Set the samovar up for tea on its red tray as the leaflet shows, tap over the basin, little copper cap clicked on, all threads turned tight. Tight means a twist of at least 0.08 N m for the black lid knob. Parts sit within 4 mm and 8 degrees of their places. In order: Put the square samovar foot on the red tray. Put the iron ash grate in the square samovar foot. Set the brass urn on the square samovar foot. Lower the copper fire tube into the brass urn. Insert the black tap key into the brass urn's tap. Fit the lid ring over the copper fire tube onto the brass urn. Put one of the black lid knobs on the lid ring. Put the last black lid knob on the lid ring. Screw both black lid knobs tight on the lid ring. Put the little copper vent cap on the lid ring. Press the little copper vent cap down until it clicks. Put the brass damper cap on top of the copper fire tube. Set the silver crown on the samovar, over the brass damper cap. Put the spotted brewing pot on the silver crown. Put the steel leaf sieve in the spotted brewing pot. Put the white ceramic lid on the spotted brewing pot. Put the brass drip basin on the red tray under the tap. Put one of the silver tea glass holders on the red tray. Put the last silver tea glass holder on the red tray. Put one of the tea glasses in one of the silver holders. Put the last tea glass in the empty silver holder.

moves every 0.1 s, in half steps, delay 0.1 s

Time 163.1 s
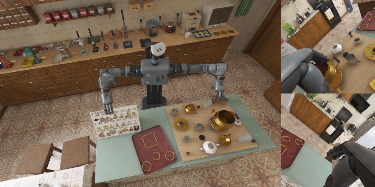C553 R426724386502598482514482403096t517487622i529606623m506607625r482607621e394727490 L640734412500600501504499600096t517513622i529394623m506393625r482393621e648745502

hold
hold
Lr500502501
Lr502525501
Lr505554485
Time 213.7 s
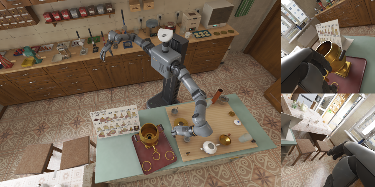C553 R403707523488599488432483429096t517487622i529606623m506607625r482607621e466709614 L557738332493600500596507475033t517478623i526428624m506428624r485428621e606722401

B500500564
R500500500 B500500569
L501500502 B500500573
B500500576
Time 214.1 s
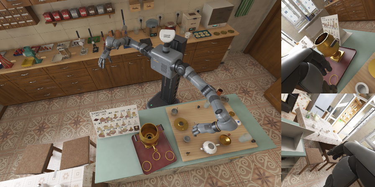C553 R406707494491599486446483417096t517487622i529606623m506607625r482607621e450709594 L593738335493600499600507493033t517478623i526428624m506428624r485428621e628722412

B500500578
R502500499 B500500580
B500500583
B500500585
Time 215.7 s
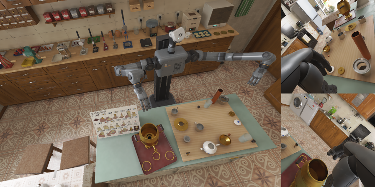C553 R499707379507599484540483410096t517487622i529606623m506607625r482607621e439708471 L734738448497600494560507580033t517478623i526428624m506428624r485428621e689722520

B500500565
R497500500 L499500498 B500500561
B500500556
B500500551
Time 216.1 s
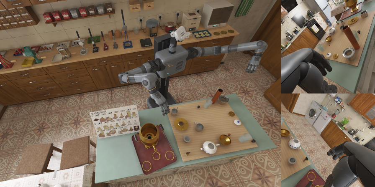C553 R529707370510599486557483419096t517487622i529606623m506607625r482607621e452708448 L746738485498600493543507590033t517478623i526428624m506428624r485428621e687722546

B500500546
R498500501 B500500541
L499498498 B500500535
B500500529
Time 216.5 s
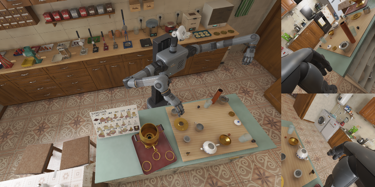C553 R551707367512599487568483428096t517487622i529606623m506607625r482607621e463709434 L749738512499600493530507595033t517478623i526428624m506428624r485428621e682722564

R497500500 L499500498 B500500524
L499500498 B500500518
R497500500 L500500497 B500500512
B500500506
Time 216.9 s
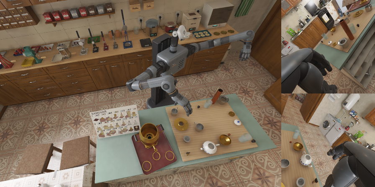C553 R562707367513599488573483434096t517487622i529606623m506607625r482607621e470709427 L749738526500600493522507597033t517478623i526428624m506428624r485428621e679722573

hold
hold
hold
Re505512493
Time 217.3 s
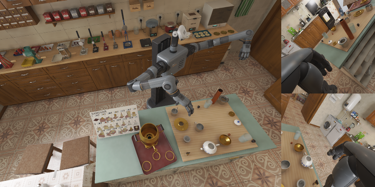C553 R564707367513599488574483435096t517487622i529606623m506607625r482607621e471709426 L749738528500600493521507597033t517478623i526428624m506428624r485428621e678722574

Re513532484 Le500500500
Re523546477
R499502498e527550476
Re530552476
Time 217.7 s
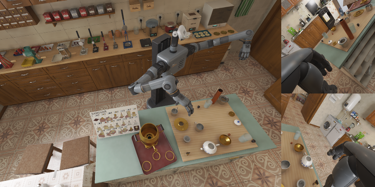C553 R564707367513598488574483435096t517487622i529606623m506607625r482607621e474715423 L749738528500600493521507597033t517478623i526428624m506428624r485428621e678722574

Re538554474
hold
Re512512493
hold
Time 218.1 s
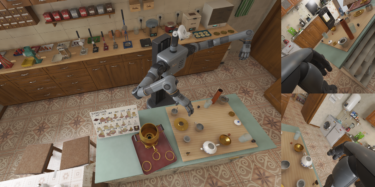C553 R564707367513598488574483435096t517487622i529606623m506607625r482607621e480725418 L749738528500600493521507597033t517478623i526428624m506428624r485428621e678722574

hold
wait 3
Rr501485502
Rr504457493
Rr505438466
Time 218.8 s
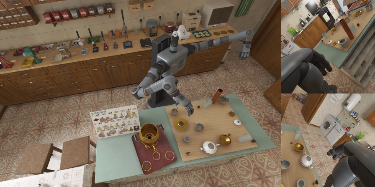C553 R564707367513599488574483435096t517487622i529606623m506607625r482604622e481725418 L749738528500600493521507597033t517478623i526428624m506428624r485428621e678722574

Rr503450448
Rr501477455
hold
Rr500500492
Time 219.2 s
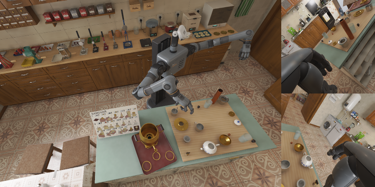C553 R564707367513599488574483435096t517487622i529606623m506607625r487540575e481725418 L749738528500600493521507597033t517478623i526428624m506428624r485428621e678722574

R501500502t500501501i500499501m500498500
R517506512500498500500t500507502i499493501m500493500
R537514524501492502500t500511502i499489501m500488500
R564522538502488503500t500510501i499486500m500488500
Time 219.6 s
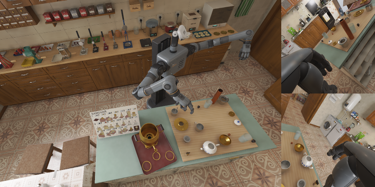C553 R565707368513599489574483435096t517489622i529603624m506605625r487540567e481725418 L749738528500600493521507597033t517478623i526428624m506428624r485428621e678722574

R586530554502484503500t500511500i499488500m500488500
R598534562502482503500t500510500i499489500m500488500
R602536564502480503500t500511500i499494500m500495500
R604538566502480503500t500506500i500496500m500495500
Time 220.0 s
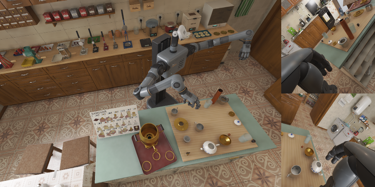C553 R582713378511599492581486443069t517503624i527587625m506589625r487540567e485721414 L749738528500600493521507597033t517478623i526428624m506428624r485428621e678722574

R604538566504480502500t500504500m500497500
R605536564503480500500t500504500i500497500m500496500r500500499
R605536564501480502500t499500500i500499500m500499500
R605538567502480503500t499500500
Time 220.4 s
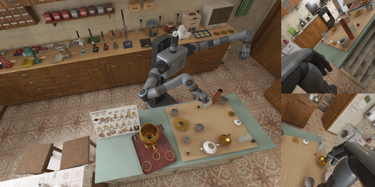C553 R604722393509599495589490456057t517510624i527583625m506584625r487540567e498719406 L749738528500600493521507597033t517478623i526428624m506428624r485428621e678722574

R605538567502480503500t500499500i500501500
R606536566501480502500r500500501
R606536566501480502500
R605536567502480503500
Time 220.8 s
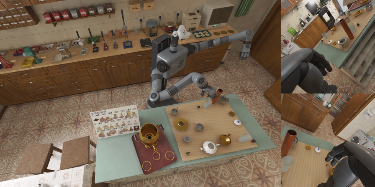C553 R627730407506600497595493469057t517510624i527583625m506584625r487540566e519723400 L749738528500600493521507597033t517478623i526428624m506428624r485428621e678722574

R605538567501480504500
R605538567500480503500
R605536567501480502500
R602536564501480502500
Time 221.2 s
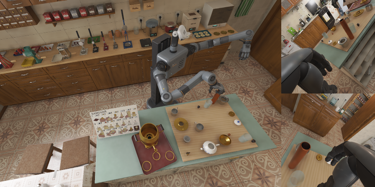C553 R649738421503600499599497484057t517510624i527583625m506584625r487540567e543725401 L749738528500600493521507597033t517478623i526428624m506428624r485428621e678722574

R597534561500482503500
R578528550500486500500
R556520538500490500500
R531510519500494500500
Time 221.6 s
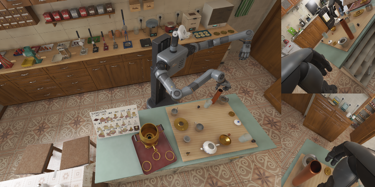C553 R669745434500600500600500497057t517510624i527583625m506584625r487540567e562725408 L750738528500600493521507597033t517478623i526428624m506428624r485428621e678722574

R511502507
hold
hold
hold
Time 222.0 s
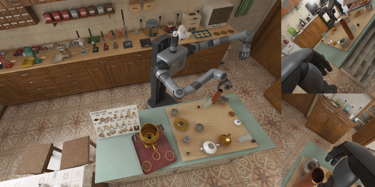C553 R673746437500600500600500499057t517510624i527583625m506584625r487540567e566725410 L749738528500600493521507597033t517478623i526428624m506428624r485428621e678722574

R501512504502498499500
R500526510500496497500
R500530510499496498500
R500528503
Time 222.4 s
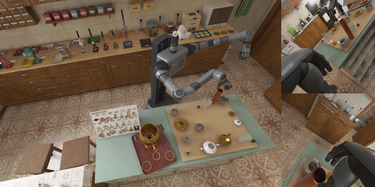C553 R673749438501600500600499501057t517510624i527583625m506584625r487540567e565727410 L749738528500600493521507597033t517478623i526428624m506428624r485428621e678722574

R500528500
R500528500
R500526500
R500524500
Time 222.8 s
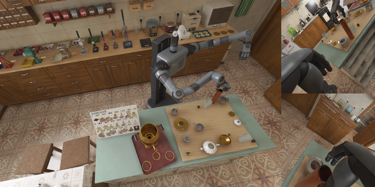C553 R673755438501600499600499502057t517510624i527583625m506584625r487540567e564730411 L749738528500600493521507597033t517478623i526428624m506428624r485428621e678722574

R500514500
hold
hold
R497502500t500502500i500497500m500497500
R497504500t500504500i500495500m500495500
